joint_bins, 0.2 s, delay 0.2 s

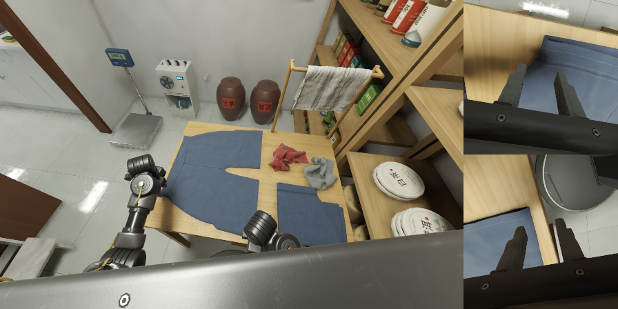R joints -9 15 -51 124 8 -107 152, 227 -100 881, 0 0 -100, -96 30 0, 39. L joints 11 6 -9 96 25 -107 57, 471 277 881, 0 0 -100, 96 -29 0, 39. Torso joints 915. Base. Head -6 54. Camera 125 -8 1601, 58 -6 -81, -10 -100 0

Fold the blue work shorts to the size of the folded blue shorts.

128 128 128 128 128 128 128 90 128 128 128 127 128 128 128 90 128 146 128 132 128 128
